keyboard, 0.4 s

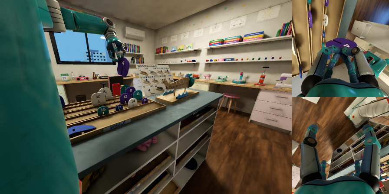R 353 -91 -64, 0 100 0, -62 0 78, 126, tips 0 -73 123, 72 0 123, 0 72 123, -72 0 123. L -140 -36 554, 37 83 -42, 93 -31 22, 6, tips 0 9 123, 9 0 122, 0 -10 122, -10 0 122. Base. Head 52 17. Camera 1087, 0 30 95, 100 0 0

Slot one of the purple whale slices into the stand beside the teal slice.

L> d20 r14 s13 k4 e8 l13 x6
